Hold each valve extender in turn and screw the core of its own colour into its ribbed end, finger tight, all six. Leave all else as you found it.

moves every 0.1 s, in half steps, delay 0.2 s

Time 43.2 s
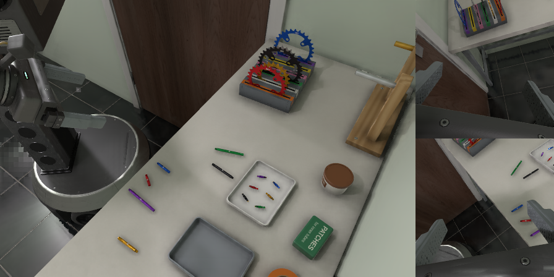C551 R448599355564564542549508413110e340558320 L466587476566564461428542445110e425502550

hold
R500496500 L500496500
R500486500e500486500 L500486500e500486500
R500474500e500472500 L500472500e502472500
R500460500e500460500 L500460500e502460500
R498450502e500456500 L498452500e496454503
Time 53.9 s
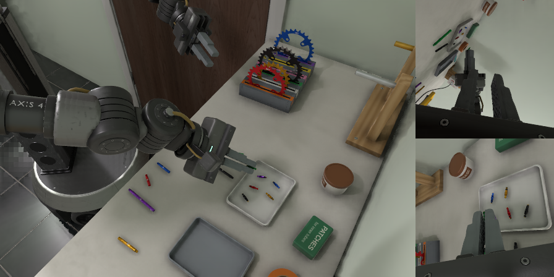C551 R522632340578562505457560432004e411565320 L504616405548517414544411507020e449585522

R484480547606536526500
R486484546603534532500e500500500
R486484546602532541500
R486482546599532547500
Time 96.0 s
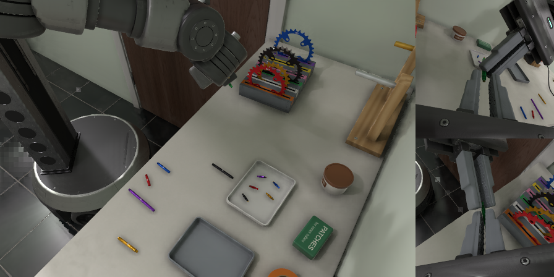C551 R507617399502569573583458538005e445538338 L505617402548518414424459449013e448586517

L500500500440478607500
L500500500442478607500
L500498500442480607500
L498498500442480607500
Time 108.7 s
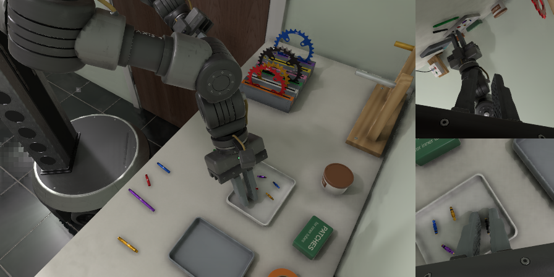C551 R521647328526587458415500447013e450556347 L503616405548517414568430524020e428609512

R498500500500500500487
hold
hold
hold
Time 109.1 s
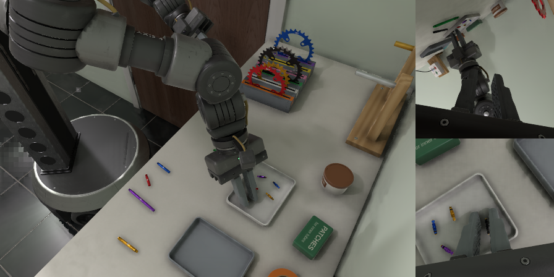C551 R521648328526587458416500446011e450556347 L503616405548517414568430524020e428609512

hold
hold
R499476508 L500502502492496517500e500500500
R497452521500500498500 L502504502484494530500e503498504
R492436544503502494500 L502504502485496524500
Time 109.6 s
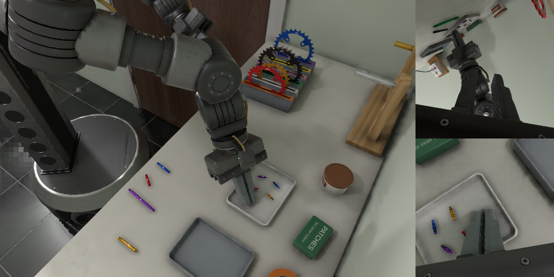C551 R521648328526587458416500447004e450555346 L503616405548517414568431525020e428609512

R487434564507504489500
R484434587512506482500
R479440600517508474500
R478446608520508469500
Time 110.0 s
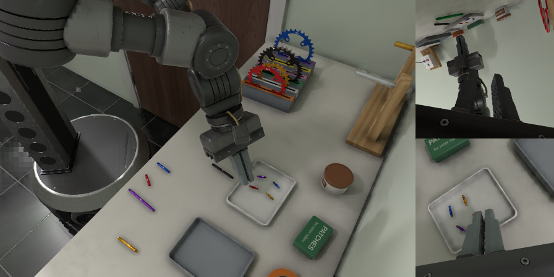C551 R519636336530586459415505447004e448550342 L503617405548517414576444532020e428609512

R477452614524508468500e486488484
R476456618526508468500e495490497
R476462620524508470500e511494507
R476468620525508472500e523496521
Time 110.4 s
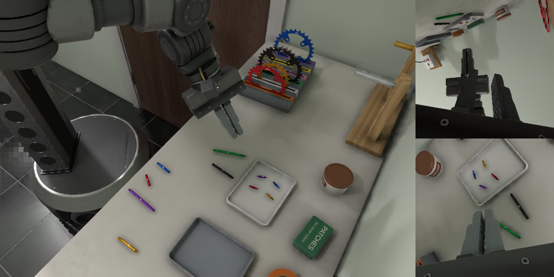C551 R515624358546583469416530455004e443546337 L503616405548517414576443531020e428608512

R478472618521506477500e540486541 L500498502
R478480604514504486500e554468557
R482486587509502493500e556456567
R485494567e549460564
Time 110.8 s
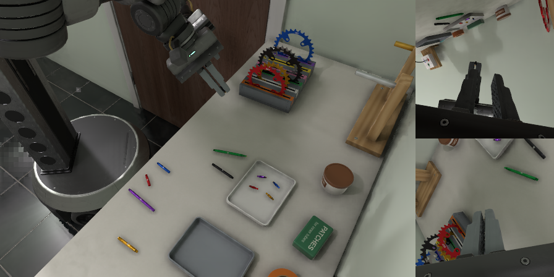C551 R509617382561577480422552466004e448545341 L503616405548517414576443531020e428609512

R488498548e540464557
R493500525500500500500e523476535
R497502508e510490515
Re502500502
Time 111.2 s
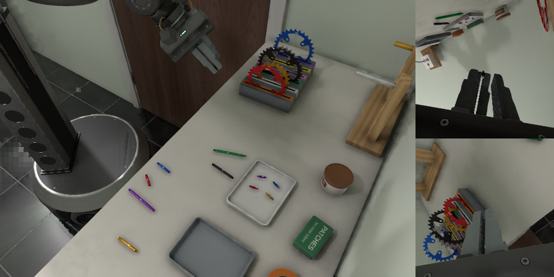C551 R506615398563576482424556469004e459535356 L503616405548517414576443531020e428608512

hold
hold
L503500494498498500493e504494497
L504502487498498498500e507488493
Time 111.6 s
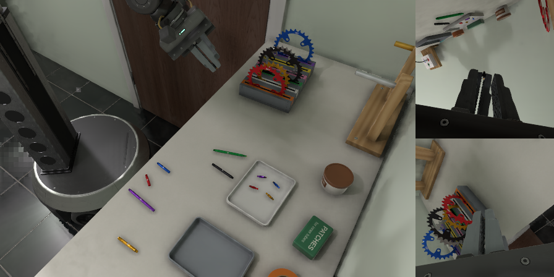C551 R506616398563576482424556469004e459535356 L503616405548517414576443531020e428609512

L506502485e509488491
L507502489498500498500e507490493
L503502494498500498500e505494495
L502500498e502496498
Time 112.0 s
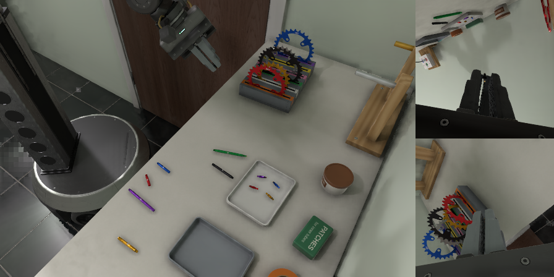C551 R506616398563576482424556469004e459535356 L505617403549515414575443533013e430607510

Le500500498
hold
hold
L500498498498500500487
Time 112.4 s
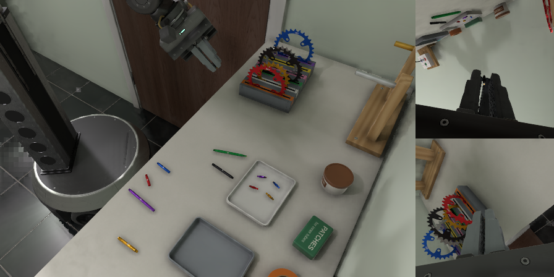C551 R506616398563576482424556469004e459535356 L505617402549514414575443533013e430606510

hold
L500500500
hold
hold
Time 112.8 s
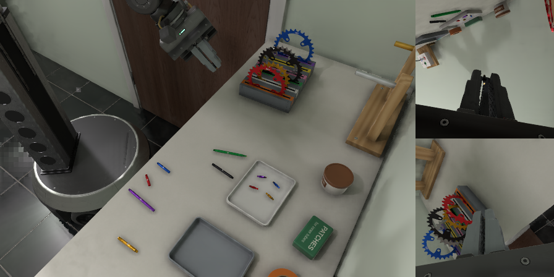C551 R506616398563576482424556469004e459535356 L505617402549513414575443534005e430606510

hold
hold
hold
R500498500500500500510
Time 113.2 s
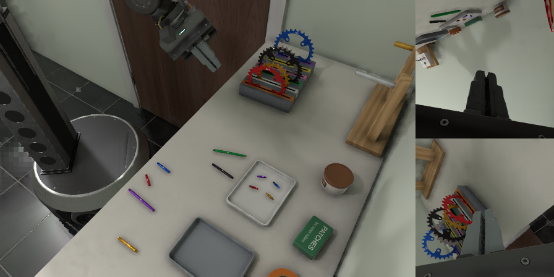C551 R506616398563576482424556469004e459535356 L505617402549513414575443534003e430606510

hold
hold
hold
R500498488e492492489
R501494462e477478467
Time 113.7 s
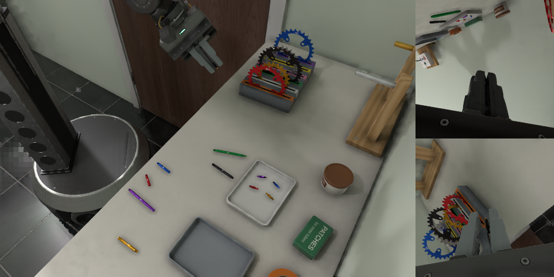C551 R506616398563576482424556469014e459535356 L505617402549514414575443534003e430606510

R501496431495496505500e455484439
R497510407487490512500
R495528392475480522510 L498498498490496517500e503498504
R492548384462468533500 L498498500475492550500e500500502
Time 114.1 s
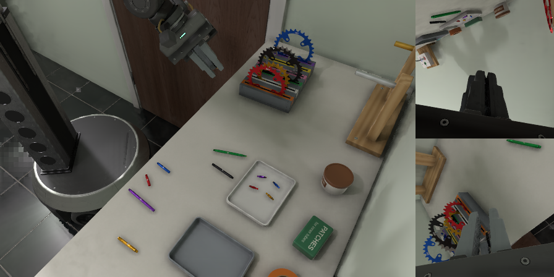C551 R506615388562576481423554466014e451533345 L505617402549513414575443534003e430606510

R493564386457460542500 L500496500458488576500e500500500
R492576394458458544500 L500496500450486592500e500498498
R494580410467464539500 L500498500448484596500e502498500
R496580428477474527500 L498498500449484598500e502498502
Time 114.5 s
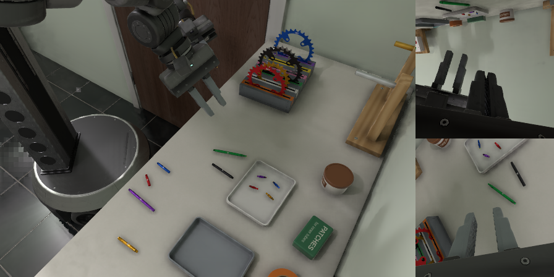C551 R505624367550583474424528442024e445535338 L505616402549514414586475545003e430606510

R499568450488484514500 L500500500447484598500e502500502
R500556470495492505500 L500498500447484598500e502498502
R500534488498498500500 L498498500448484596500e500498500
R499516496 L498496500449482598500e498500498
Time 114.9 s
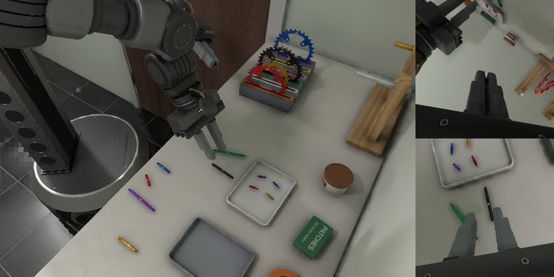C551 R505642351538587468435500424024e445543338 L505616402549515414565559548003e430606510

L498500500447482598500e498500498
L500500502448482596500e502498502
L500500502449482598500e502498502
L500498500447482598500e502500500
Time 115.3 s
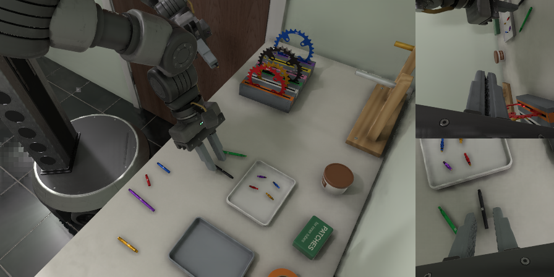C551 R505645350538586467435500424024e445544339 L504616402549517414504598521003e430606510

L500498500450482592500e502498500
L500500500457484583500e500498500
L498500500468488561500e502498502
L498500500484494528500
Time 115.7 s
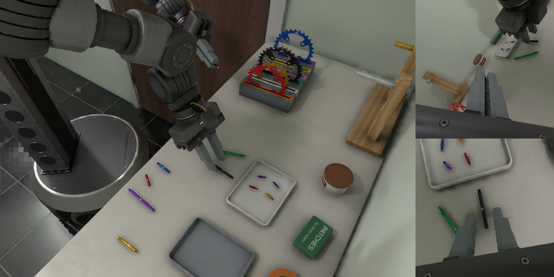C551 R505645350538586467435500424024e445544339 L505616402548518414441579483003e430605510

L500498500495498507500
hold
hold
hold
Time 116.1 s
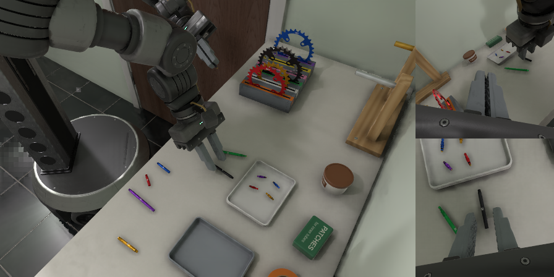C551 R505645350538586467435500424024e445544339 L504616402548518414428563472003e430605510

R504504499500500500489
R506510499
R508514499
R506514497
R504512497
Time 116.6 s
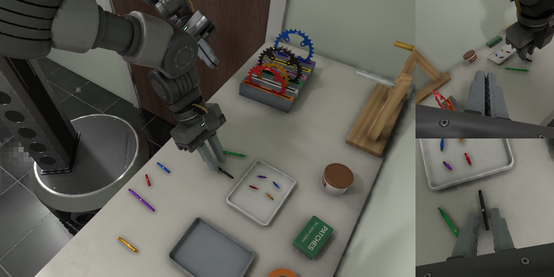C551 R506646350538587467435500424013e445545339 L504616402548518414428563472003e430605510

R502508500
R500506500
hold
hold
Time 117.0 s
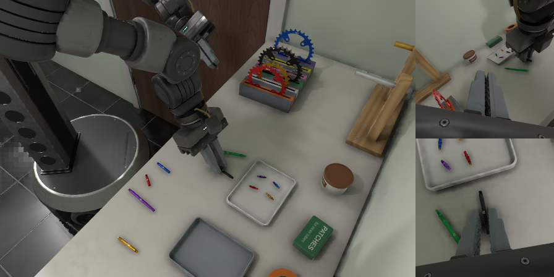C551 R507649349538587467435500424013e446547340 L504616402548518414428563472003e430605510

R500500500
R500500500500500500487
hold
hold
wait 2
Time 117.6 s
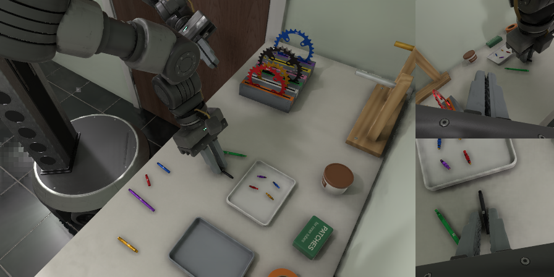C551 R507649349538587467435500424005e446547340 L504616402548518414428563472003e430605510

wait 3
R501476506
R502450512502500500500
R506430527507506493500
R510422547516514486500
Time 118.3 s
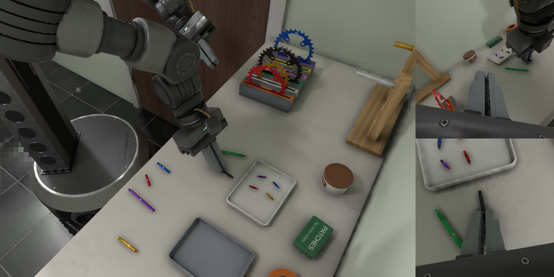C551 R507646350538586467435500424005e445544339 L505616401548518414428563472003e430605510

R516418571531526474500
R520420588544536464500
R518432601551540461500
R516444603552536465500
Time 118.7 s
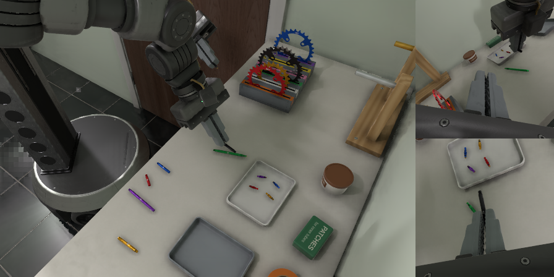C551 R509632359544586474428516432005e443540337 L504616402548517414428563472003e430605510

R509462596541526476500e514494510 L500500502
R505476584526516486500e526494527
R501488566511506494500e529498532
R497496549504502497500e526502529
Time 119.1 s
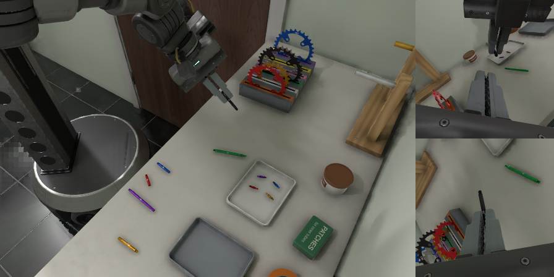C551 R511619382560579490423554466005e445538338 L504616402548518414428563472003e431606510

R495500525e518498516
hold
R500500500
hold
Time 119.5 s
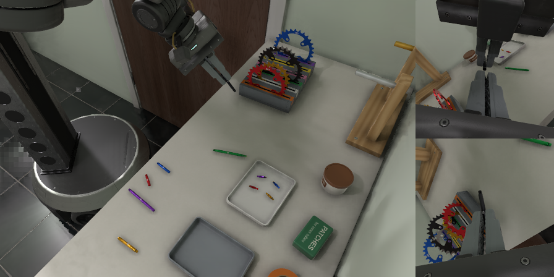C551 R511619390562578492424557469005e448538342 L505616402548518414428563472003e431606510

hold
hold
R498498502
R497498506
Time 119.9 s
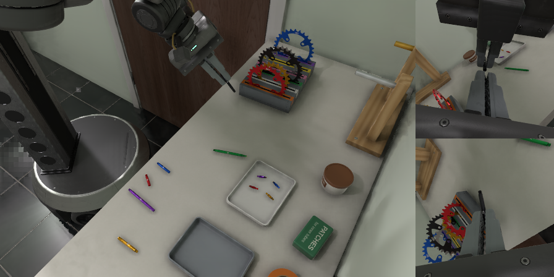C551 R511619390561578492424557469005e448538342 L505616402548518414428563472003e430605510

R495498509
R495498511
R495498511
R495498511
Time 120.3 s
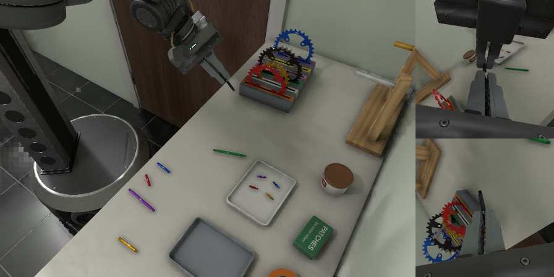C551 R510618391562578492424557469005e449538343 L504616402548518414428563472003e430605510

R495498509
R495496509
R497498506
R497498506
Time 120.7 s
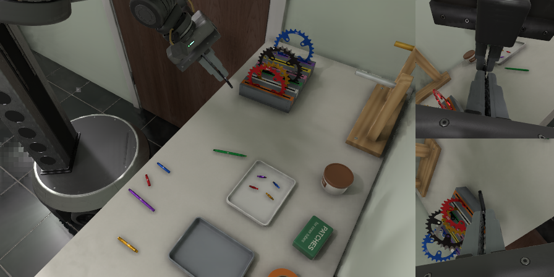C551 R510618393561578492424557469005e450538344 L505616402548518414428563472003e430605510

R497498506
R495498507
R495498507
R497500506
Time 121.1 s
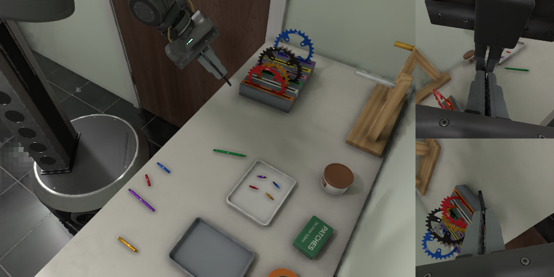C551 R509618395562578492424557469005e451537345 L505616402548518414428563472003e430605510

R499498506
R499500504
R499498504
R497500505
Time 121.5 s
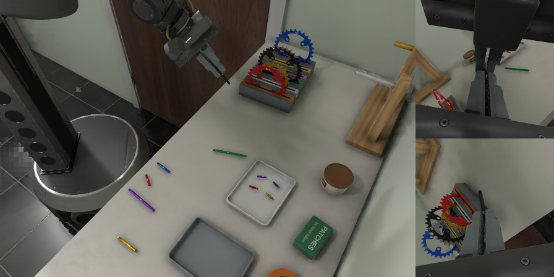C551 R508617396561578492424557469005e452537346 L505616402548518414428563472003e430605510

R500500500 L500500500
R500500500 L500500500
hold
hold
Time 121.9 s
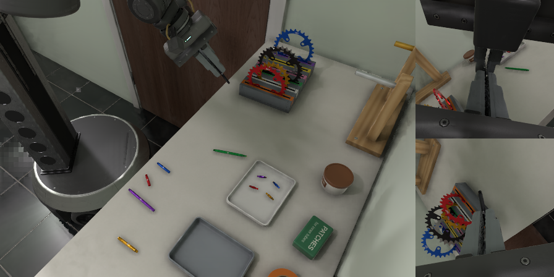C551 R508617396561578492424557469005e452537346 L505616402548517414428563472003e430605510

hold
hold
L500500500522508457500e505498503
L498502498547518413500
L498502498558522393500
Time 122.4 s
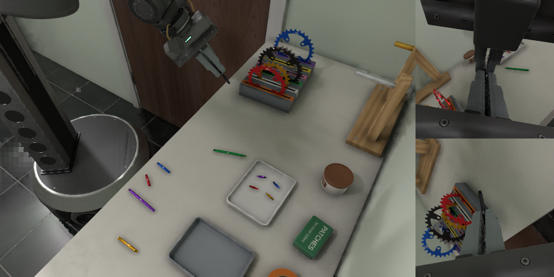C551 R508617396562578492424557469005e452537346 L505616402548517414429565474003e430605510

L498502500558522393500e542466529
L500504500558522393500
L500504500558522393500
L500504500560522393500e540454515
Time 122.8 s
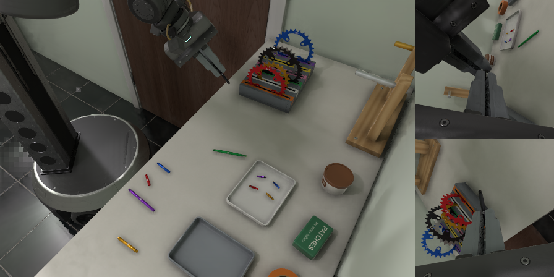C551 R508617396561578492424556469005e452537346 L504617402548517414494599516003e436601514

L500502502558520393500
L502500502558522393500e537446503
L502502502558522395500
L502500500560522393500e533442491
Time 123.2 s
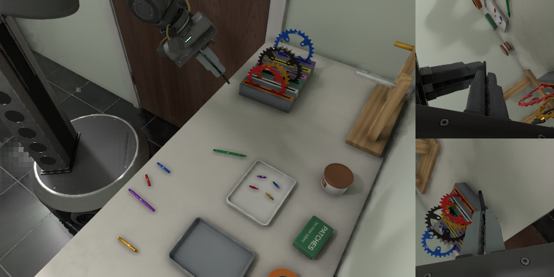C551 R508618396561579492424556469005e452537346 L505617402548517414571550549003e446590518

L502500500560520391500
L502498500558522391500e526444482
L502498502558522391500
L502498502558522393500e512464486
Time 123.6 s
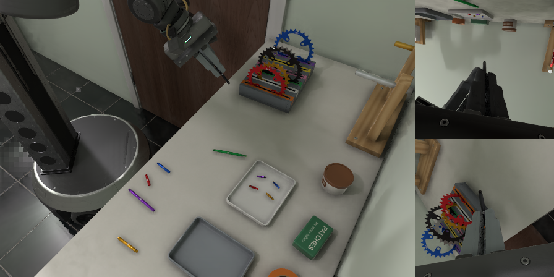C551 R508618396561578492424556469005e452537346 L505617402548517414584464540003e452579516

L502498500558520393500e505482491
L500498500558520395500e502494498
L500496500558520393500e502496500
L500496500558522391500e500498502
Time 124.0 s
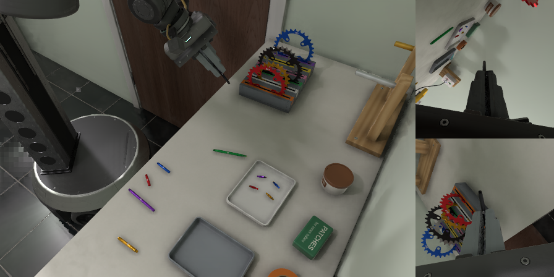C551 R508618396561578492424556469005e452537346 L506617403548517414535406500003e454573514

L500496498558522393500e500498500
L498496498558522393500e500500502
L498498498558522391500e500500500
L498498498558522391500e500500498
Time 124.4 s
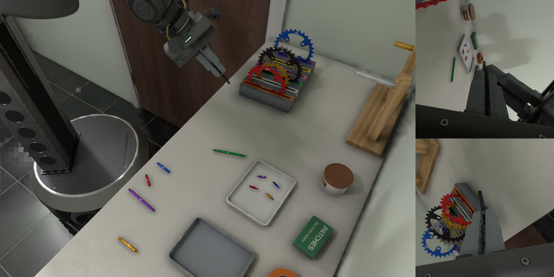C551 R508617396561578492424557469005e452537346 L506616402548518414459418460003e454573514

L498498498558522391500e500496498
L496498499558522391500e500500500
L496500499560522391500e500504500
L496500499558522393500e500502500
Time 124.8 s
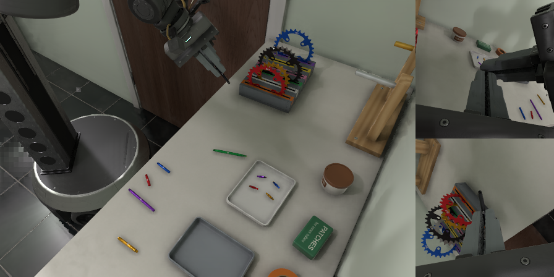C551 R508618396561578492424556469005e452537346 L505616402548518414414492450003e454572514

L498500498555520400510e499500496
L498502498535514433500
L498500500515506474500
hold
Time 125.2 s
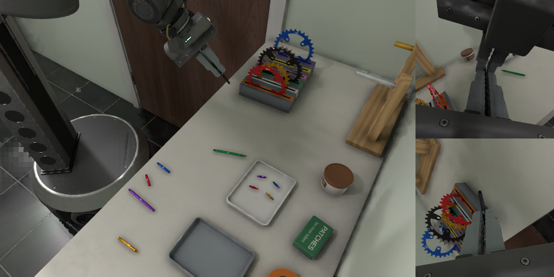C551 R508617396561578492424557469005e452537346 L505616402548518414425559470008e454573513

hold
hold
L502502502
L502504502495498507500
L502504502476490544500
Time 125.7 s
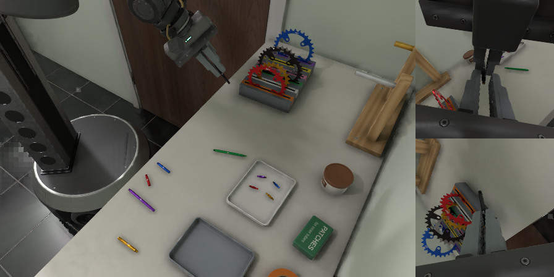C551 R508617396561578492424557469005e452537346 L505616402548518414428564473013e454572513

L500502502455484583500
L500498502443480603500
L500500502442478607500
L500500500442478607500
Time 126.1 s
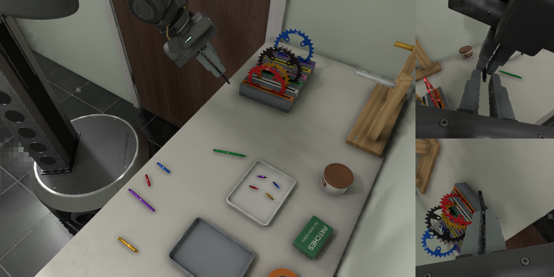C551 R508617396561578492424557469005e452537346 L505617402548518414415534460013e452577515

L500500498442478607500
L500498500440478609500
L498498500440478607500
L498500502440478609500
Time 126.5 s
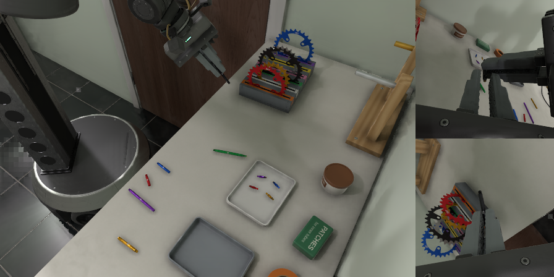C551 R508617396561578492424557469005e452537346 L505617402548518414436441451013e445591517

L500498500442480607500
L500498500442480607500
L500500500442478607500
L500500500442478609500
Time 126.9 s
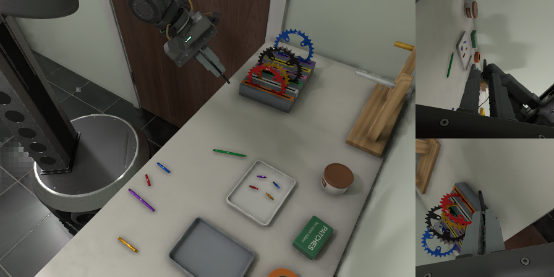C551 R508617396561578492424557469005e452537346 L505617402548517414497402479013e439598516

L500500500442478607500e468524474
L498500500442478605500e484512488
L500500500440478607500e493504495
L502498502440478609500e500500498
